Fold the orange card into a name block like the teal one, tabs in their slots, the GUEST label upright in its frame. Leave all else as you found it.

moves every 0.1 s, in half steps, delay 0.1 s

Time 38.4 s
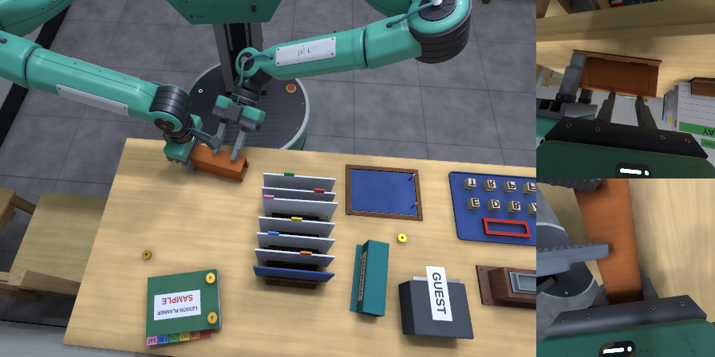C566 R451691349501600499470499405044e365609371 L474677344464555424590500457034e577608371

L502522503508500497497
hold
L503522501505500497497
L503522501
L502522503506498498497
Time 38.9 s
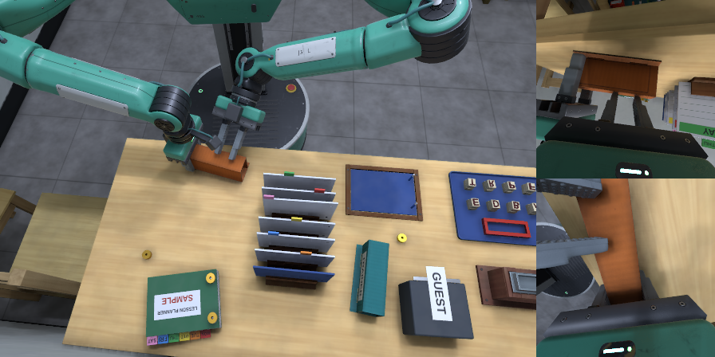C566 R451691349501600499469499405044e365609371 L474677344464555424590499456028e577608371

hold
L503522501508500497497
L503522501
hold
R502522506504500502492 L503518505
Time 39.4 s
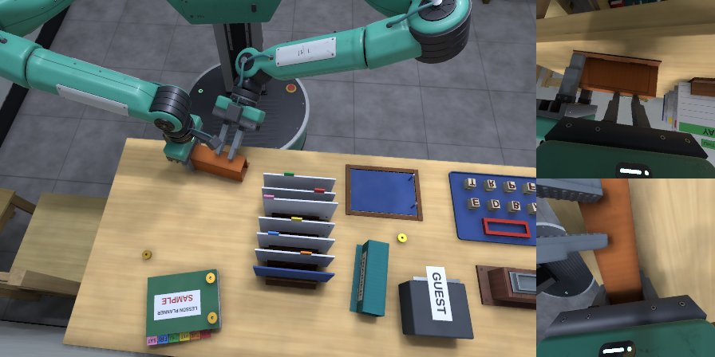C566 R451691349501600499469499405044e365609371 L474677344464555425590500457022e577608371

L507502517
L511484527
L518460524e517464515
L528446517504498499500e528450524
R502516506 L545444492508496497500e550444539
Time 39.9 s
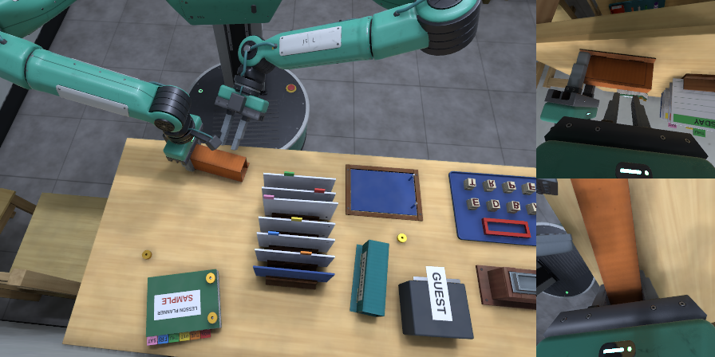C566 R451691349501600499469499405043e365609371 L478670349465558426591500458022e581601374

R501508504 L562442466511494495508e567442554
R501496504 L576436452512492497500e574440568
R502484503 L583430447515492497500e570438576
R503468498503498501500 L586432445515492497500
R502460496506498498500 L586438442514492496506
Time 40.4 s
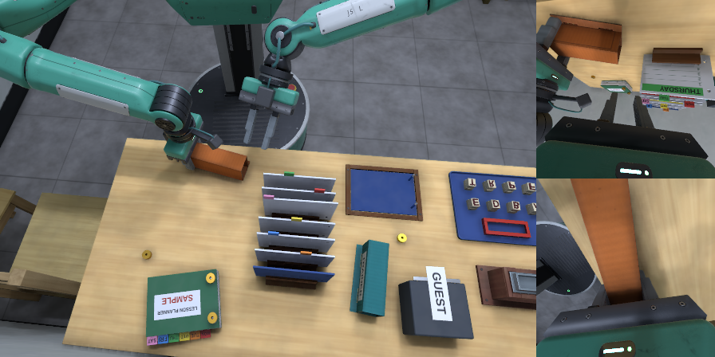C566 R452687349500600501470501405043e366607371 L498652336472568432593502464030e600586393

R503456491512500497500 L591456439516492494500
R506452487514500496500 L596472435518490495500e533488543
R508450487517498493500 L601492432518490495500e524498529
R508450487518498495500 L603508434517490493506e517510515
R509450484521498496500 L603520434517490493500e512520504
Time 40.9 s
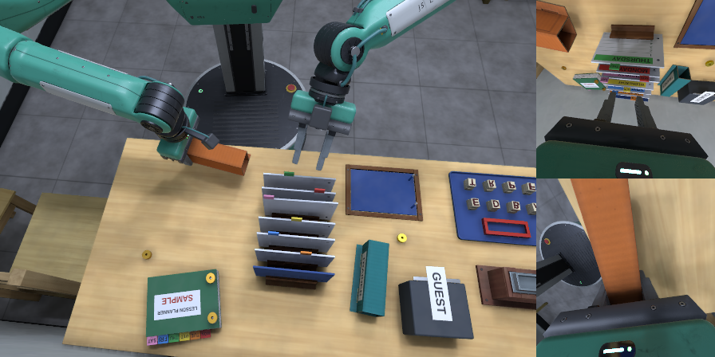C566 R454674346505599515472516405043e366605371 L525647318481579442596503472042e609584404

R509450484520498494500 L601524435518490495500e507522496
R508450487520498494500 L600524433517490496500e501522487
R508448487520498494500 L601522435516490494507e494520480
R508450487518498495500 L601524435517490493500e487520473
R506452487518498495500 L599524436517490493500e481524465
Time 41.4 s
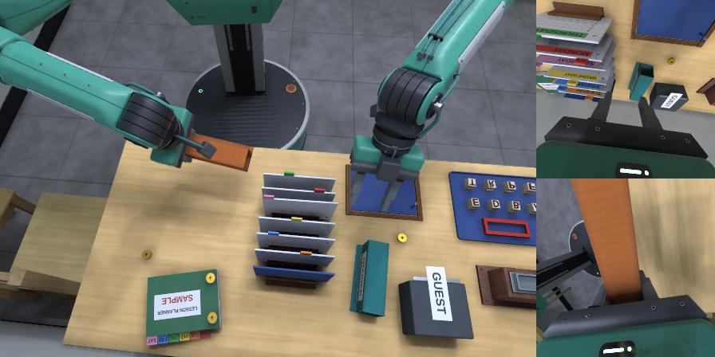C566 R456660342509594534475535410043e371603369 L553653299489589455598503482049e609589401

R506456487518498495500 L598522434517490493500e473520460
R505462489517498496500 L598520434516490494504
R504468492512498497500 L595520437516490494500
R504474495508498497500 L588520444516490494500
R501482497506500498500 L566514458511492495500
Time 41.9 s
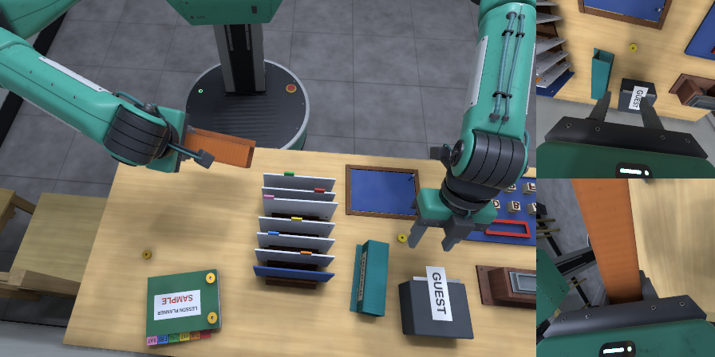C566 R458650338512588547479548415043e376602367 L580660281496595470600501491053e601597389

R500488500504500499500 L540506473505496497500
R499492503502500499500 L518500488
L503498498501498497500
R498500501
L497496502500500500500
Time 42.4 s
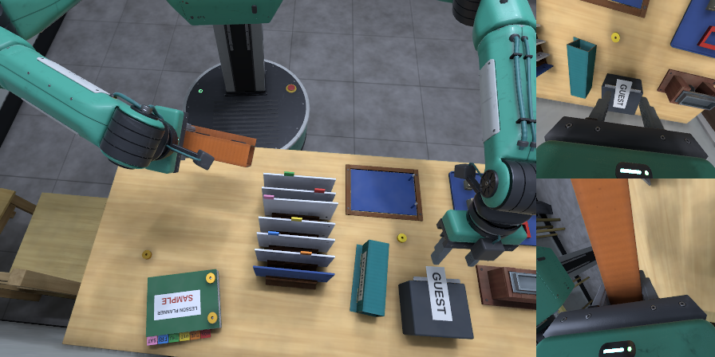C566 R458648338512587548479550416043e377602367 L586661277498596473600500494053e597599385

hold
hold
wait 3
R498498504 L497498502
R496496505 L497496502
L497496502
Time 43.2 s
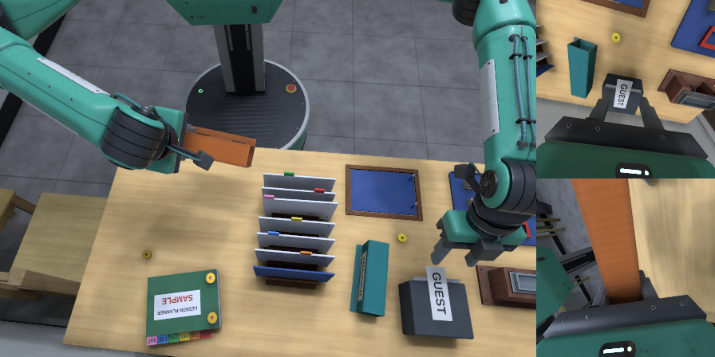C566 R458649338512587548479550416043e377602367 L586661277498596473600500493053e597599385

hold
hold
L496514501502500499500e484506484
L494534499506500498500e477516480
R498500501 L494548499509500499500e472526473
L496554498509502499500
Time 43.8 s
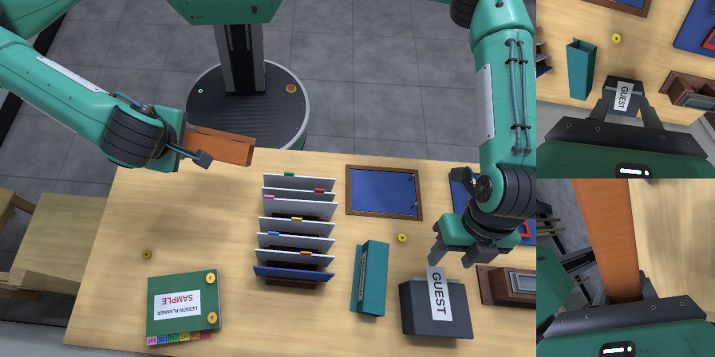C566 R458648338512587548479550416043e377602367 L585666277498597476600500493053e594602382

L496542501507502500500
L497530502507500500500
L497522502
L498518504504500499500
L501510504
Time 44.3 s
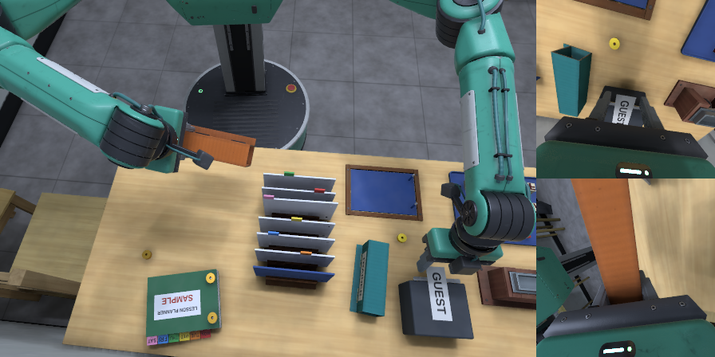C566 R458649338512587548479550416043e377602367 L585676276498598482600500492053e590607379

hold
hold
L498496501499500498482
hold
hold
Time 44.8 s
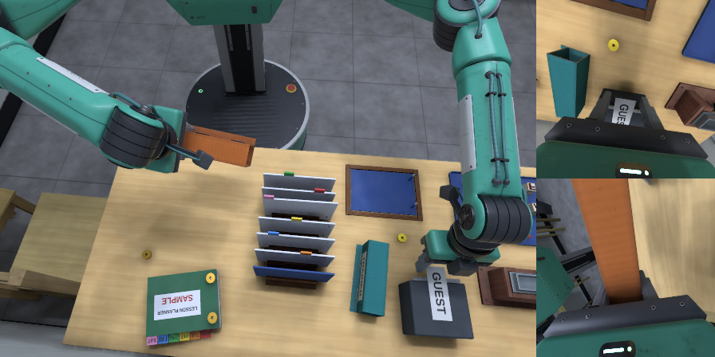C566 R458649338512587548479550416043e377602367 L585677276499598483600500493037e590608378

L498498504500500500497
hold
hold
hold
hold
L499480503496500501500
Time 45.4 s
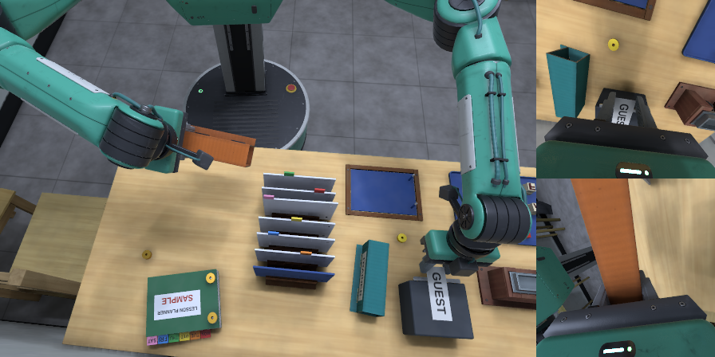C566 R458649338512587548479550416043e377602367 L585677276499598483600500493037e590608379

L499460503493500500500
L498442504491500501500
L493436507488502501500e514464517
L480434521487508494500e523454528
L462434537487514484500
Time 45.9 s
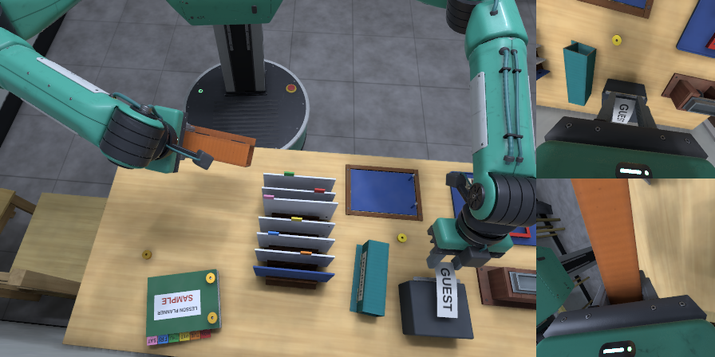C566 R458649338512587548479550416043e377602367 L583664278500596473599498490037e596598385

L441438556487522477500
L427442571488526472500
L421442577489528469500e520462537
L419442576489530469500e513466530
L419442576489532469500e499456524
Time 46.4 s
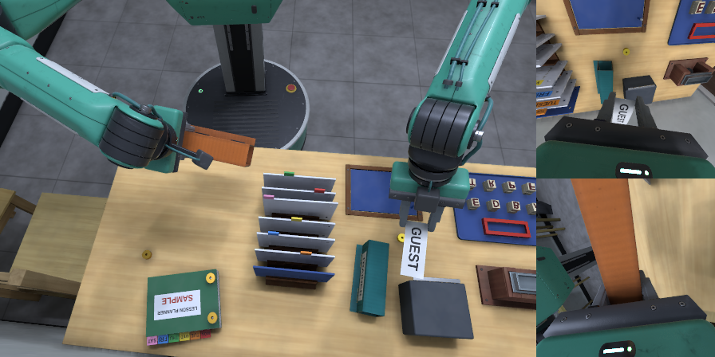C566 R458649338512587548479550416043e377602367 L564648296516590460590470468037e603585397

L419442576489532469500
L419442576488530467500
L419442576489530466500
L417442574489530466500e468444509
L416442576489530469500e462442508
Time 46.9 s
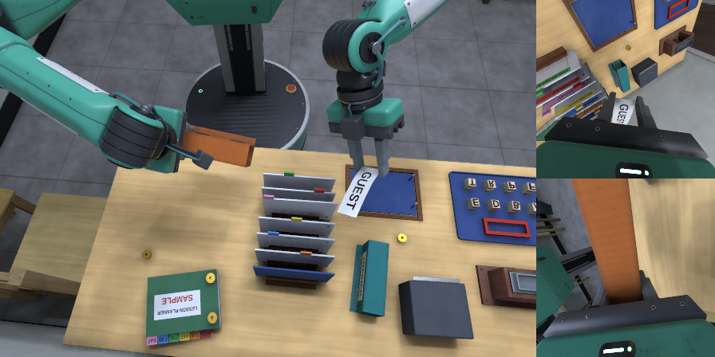C566 R458649338512587548479550416043e377603367 L542632316528578444564441450037e599571403

L415446578489530469500e457444507
L415452578488530467500e449444503
L411464579488530467500e438444498
L408474581489532466500e429446495
L406488582489532466500e417450491
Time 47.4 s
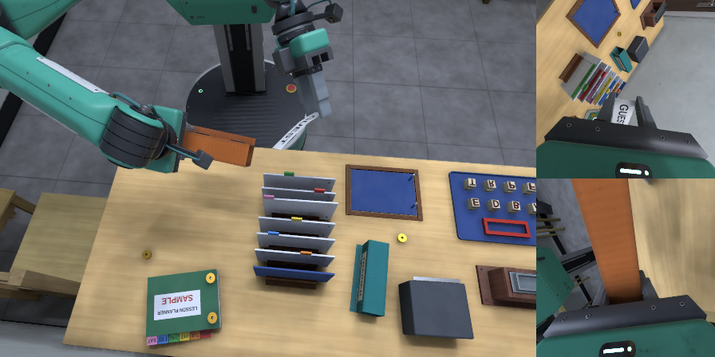C566 R458649338512587548479550416043e377603367 L518621338530561427526421445037e585555405

L408500581488532467500e405452487
L409510576489530469500
L411516564489528473500
L421526536492518481500
L433534508498510489500
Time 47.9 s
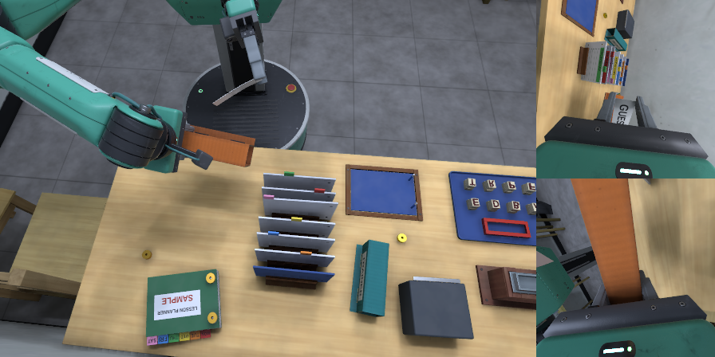C566 R458649338512587548479550416043e377603367 L494624355524545414490413451037e556545399

L450534493499504496500e428512469
L463528488
L481514493
hold
hold
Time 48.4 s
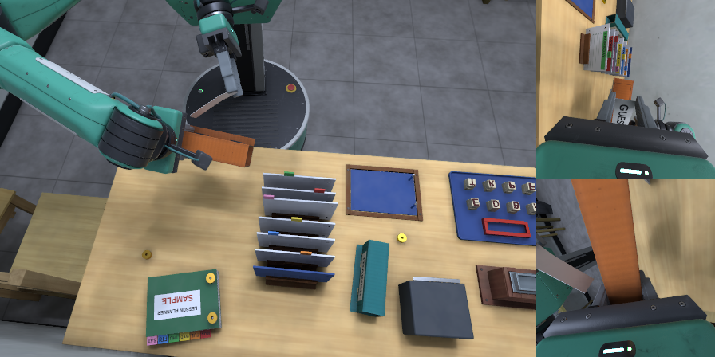C566 R458649338512587548479550416043e377602367 L486630352524545414488413452037e544547394

hold
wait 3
L502498503
L504500502
hold
hold
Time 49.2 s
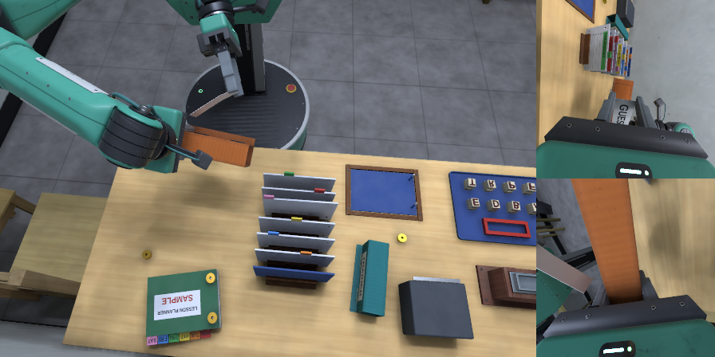C566 R458649338512587548479550416043e377602367 L486631353523545414488413452037e545547394

hold
L500510486
L501522466
L504526456
L508524458499500503500
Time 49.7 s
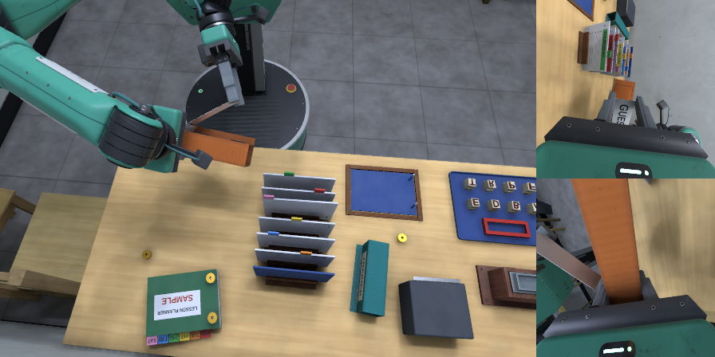C566 R458649338512587548479550416043e377602367 L486635346524545414488413452037e545551390

L509522460
L508520461500500500500e503520483
L504518466e498516487
L499514474500500500503
L498506487
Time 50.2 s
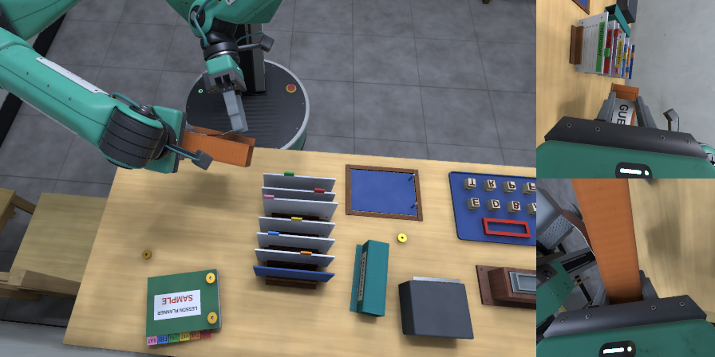C566 R458649338512587548478550416043e377603367 L488640336523545414489413451040e546556386

hold
L503494508
L506490513499504503500
L508494504501510504500
L509502492501514509479
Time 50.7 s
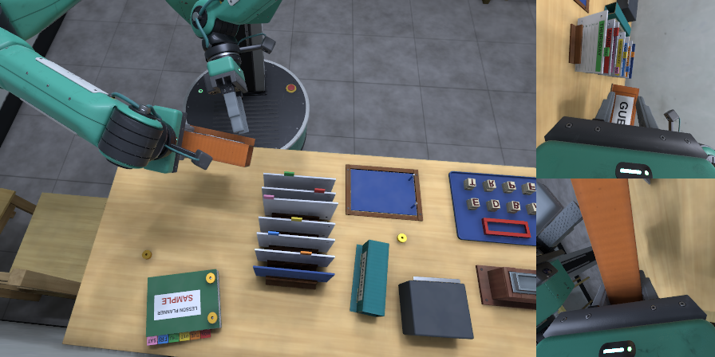C566 R458649338512587548479550416043e377603367 L488640336520546413488413452040e549555387

L506508487502510506500
L503510486501506502500
L497508485
L497506488
L497502495
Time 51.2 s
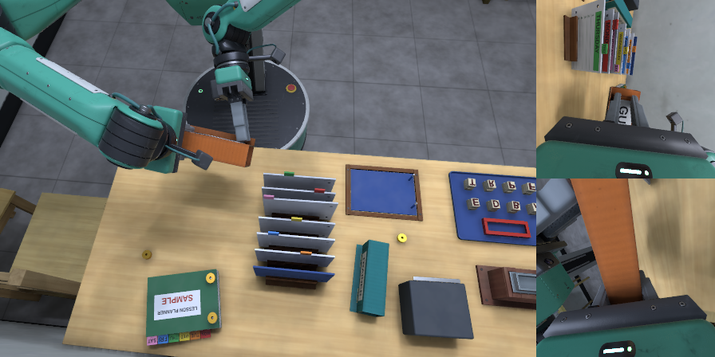C566 R458649338512587548478550416043e377603367 L489642332514547413488414451019e554558386

L499500498
L500500500499500503500
hold
L500498500500500500500
hold
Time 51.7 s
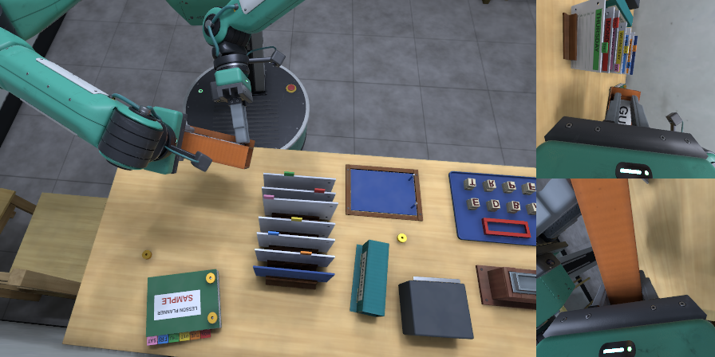C566 R458649338512587548477550416043e377603367 L489642332513547413489413452018e554558385

L498498501
L489500502
L479500504
L465500509e464500493
L453498512e454498492
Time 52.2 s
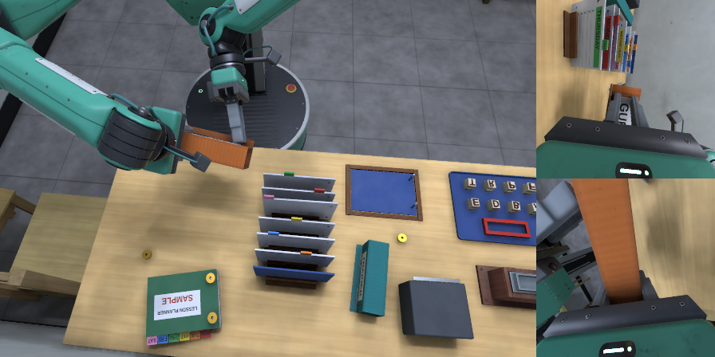C566 R457649338513587548477550417043e376603367 L485643333514547413489413451018e550558385

L450498515
L450498515
L450500512
L450498512
L455498511
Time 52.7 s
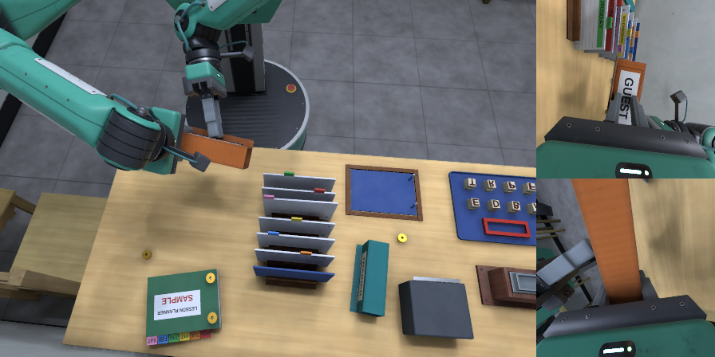C566 R457649338513587548478550416043e376603367 L473642336514547413489413452018e538559383

L460500512
L476500507e480502499
L489500502
hold
hold
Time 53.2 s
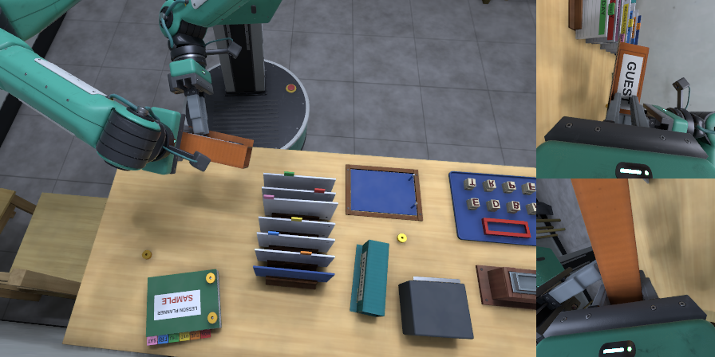C566 R457649338513587548478550416043e376603367 L468642338514547413489413452018e533559383

L494492516
R506498506 L494482531
R498516504492500503500 L504468535
R489538502483502504500 L517456532500500500510
R482564502476502507500 L533446524
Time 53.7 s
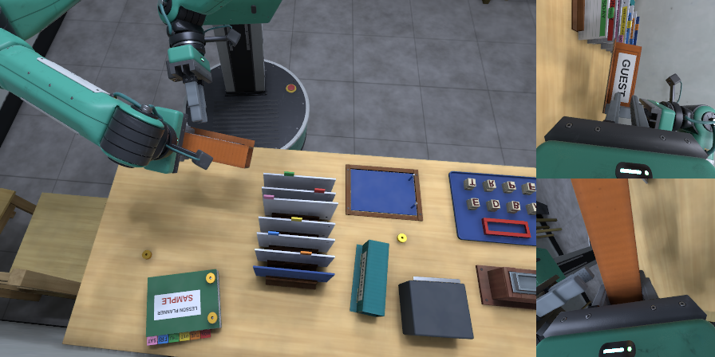C566 R457653338511590543477545413043e375603368 L468636344513547413488413452022e535554386

R478586503468504509500e469510511 L542440515500500500538e561466534
R475600502462504511500e467510512 L537448509e552472530
R473600503459504511500e467516512 L524464508
R475592502463504510500e477516508 L512482504
R478580500470502508500e486514504
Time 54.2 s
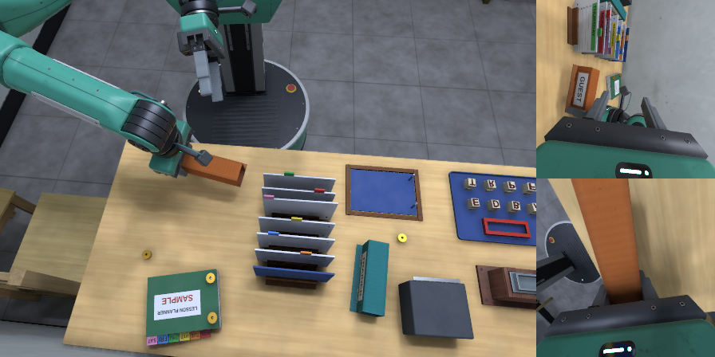C566 R450679339503599511471511405043e366606371 L476625346513547413488413451060e546548393

R486556500479502504500
R492536503488502503500
R498524504
R501518502
R501510502
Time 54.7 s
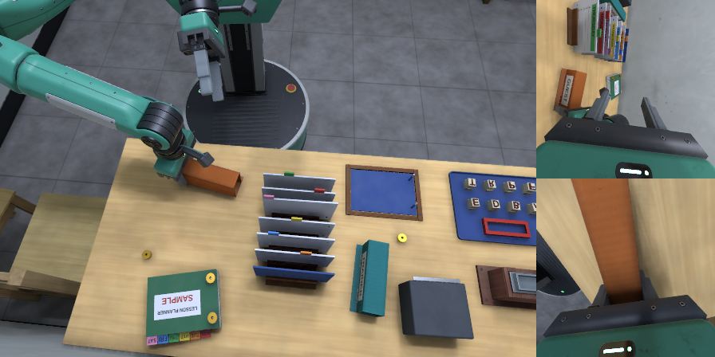C566 R448690338500600500470500405043e365609371 L476625346513547413488413451060e546548393

hold
hold
R499500503501500502528
hold
R500498500
R501498502
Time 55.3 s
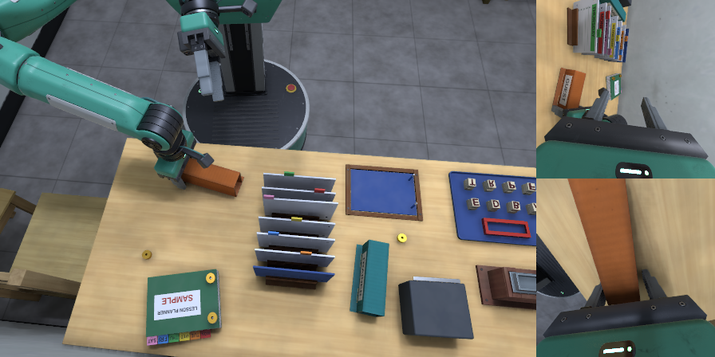C566 R448691338501600500469500405071e365610371 L476625346513547413488413451060e546548393

hold
R501496502
R501490502
R501474502
R501456502
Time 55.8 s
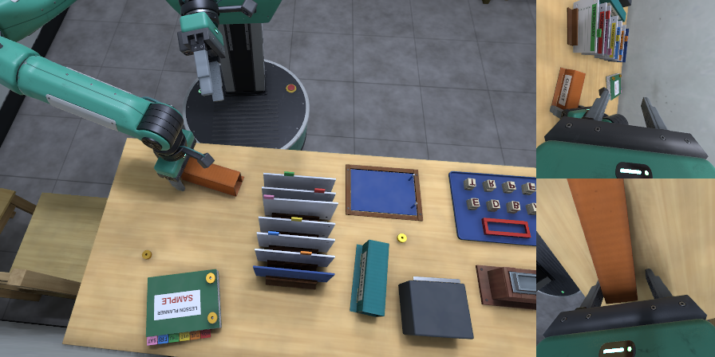C566 R448688338500600500470500405071e365609371 L476625346513547413488413451060e546548393

R501432502
R500412500
R500404500e498454511
R501410502e501454512
R501432502
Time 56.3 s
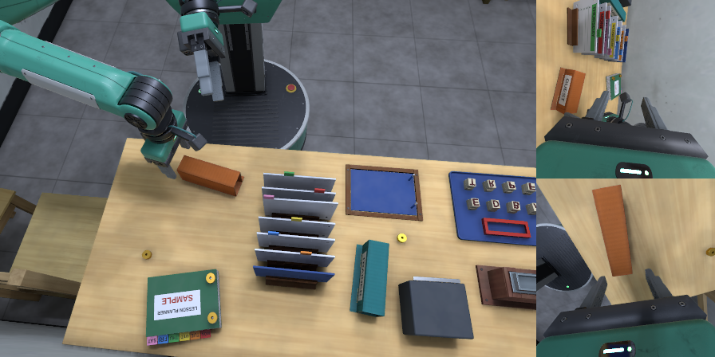C566 R448666338501600500470500405071e363598374 L476625346513547413488413452060e546548393

R501456502
R501478502
hold
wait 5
R503498501
hold
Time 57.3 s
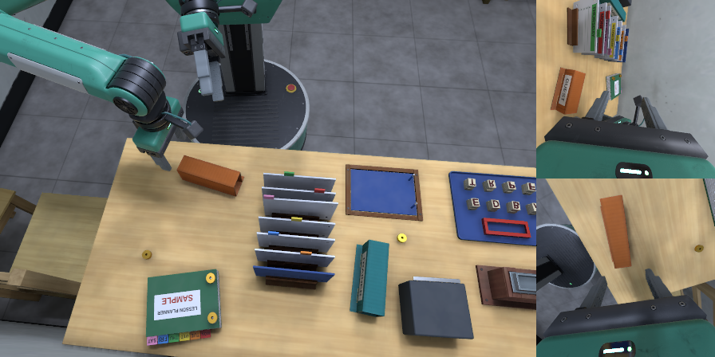C566 R448660338500600500470500405071e363595375 L476625346513547413488413451060e547548393

hold
hold
hold
hold
hold
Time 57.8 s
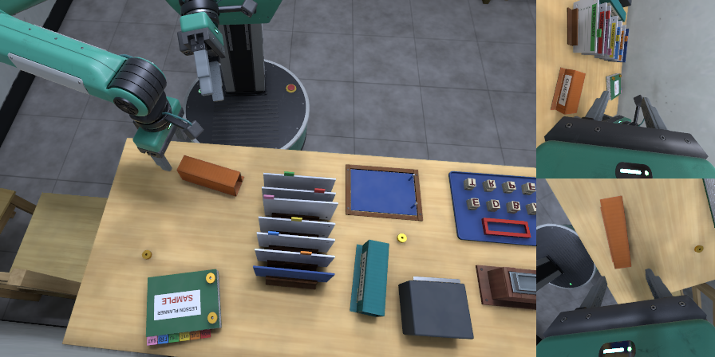C566 R448660338500600500470500405071e364595375 L476625346513547413488413451060e546548393

hold
hold
hold
hold
hold
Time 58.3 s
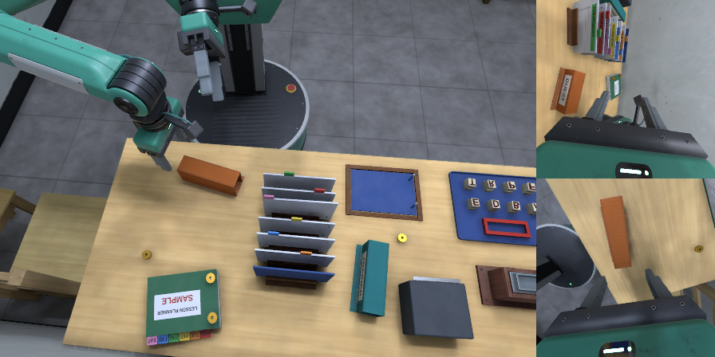C566 R448660338500600500470500405071e364595375 L476625346513547413488413451060e546548393

done
